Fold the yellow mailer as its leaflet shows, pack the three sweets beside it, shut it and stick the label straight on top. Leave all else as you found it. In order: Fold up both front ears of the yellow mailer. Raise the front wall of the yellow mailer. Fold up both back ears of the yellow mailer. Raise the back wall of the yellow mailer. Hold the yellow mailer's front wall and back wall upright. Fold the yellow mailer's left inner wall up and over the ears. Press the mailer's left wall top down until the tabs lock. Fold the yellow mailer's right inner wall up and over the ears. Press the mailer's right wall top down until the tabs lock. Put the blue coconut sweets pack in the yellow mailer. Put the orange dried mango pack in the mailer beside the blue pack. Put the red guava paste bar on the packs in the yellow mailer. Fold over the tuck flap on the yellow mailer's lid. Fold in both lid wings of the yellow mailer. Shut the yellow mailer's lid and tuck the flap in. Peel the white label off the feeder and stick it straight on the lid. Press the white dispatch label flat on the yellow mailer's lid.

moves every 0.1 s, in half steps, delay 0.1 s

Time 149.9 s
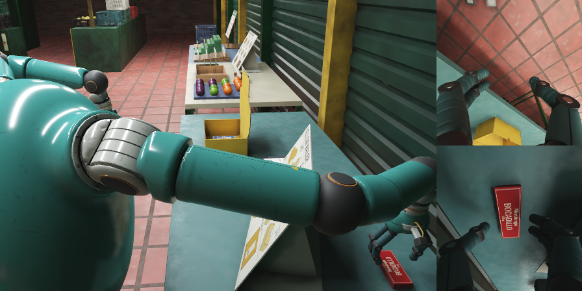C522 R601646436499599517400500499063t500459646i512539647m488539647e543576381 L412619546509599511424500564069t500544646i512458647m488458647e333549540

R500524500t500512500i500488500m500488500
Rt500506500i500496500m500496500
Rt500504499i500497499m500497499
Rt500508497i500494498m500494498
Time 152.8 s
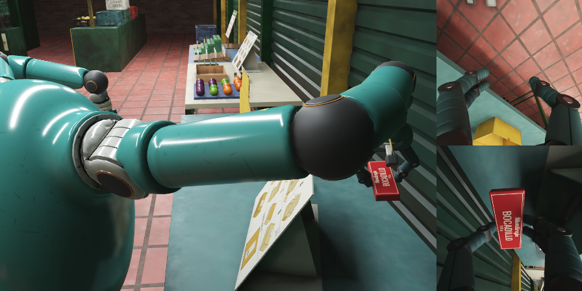C522 R583584432522592532404515524040t500471645i512528646m488528646e526528351 L412619546509599511424500564069t500544646i512458647m488458647e333549540

R464396492512514492500e441430479
R477434494
R492478496502502499500
R502500499500500500500
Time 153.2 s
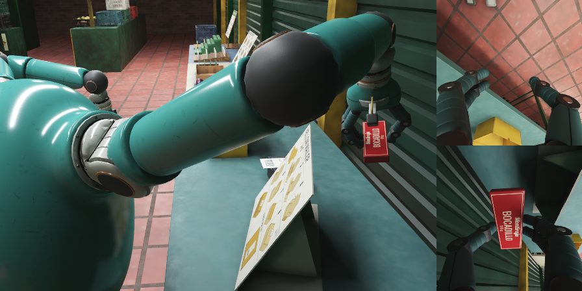C522 R576566431529588536407517532040t500471645i512528646m488528646e518519348 L412619546509599511424500564069t500544646i512458647m488458647e333549540

hold
hold
B500501499
B501502499
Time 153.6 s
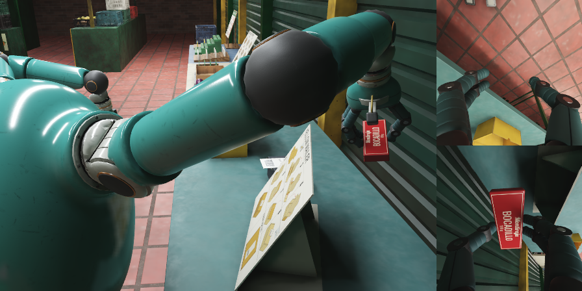C522 R577566431529588536407518532040t500471645i512528646m488528646e518518348 L412619546509599511424500565069t500544646i512458647m488458647e333549541

B501504498
B502506496
B502508495
B503510494
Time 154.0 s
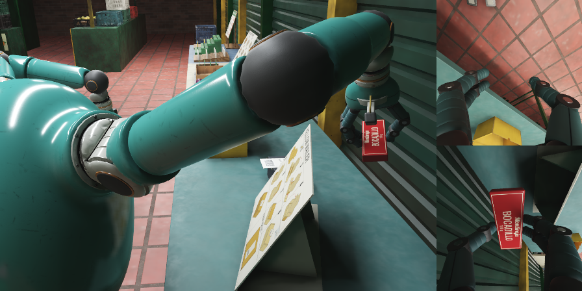C522 R576566431530588536407517533040t500471645i512528646m488528646e516518349 L412619548509599511424500565069t500544646i512458647m488458647e333549543

B503512494
B504513492
B505515491
B505516490
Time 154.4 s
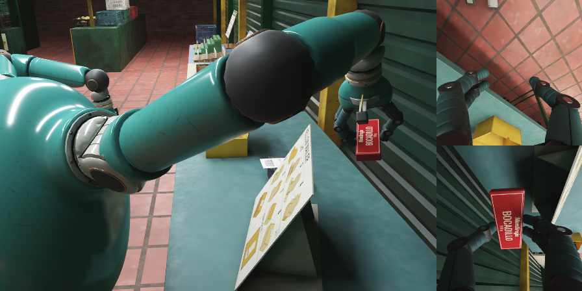C522 R573566432530588536408518535040t500471645i512528646m488528646e511518351 L412619552509599511426500567069t500544646i512458647m488458647e332549550

B505518490
B506520489
B506521488
B507523486
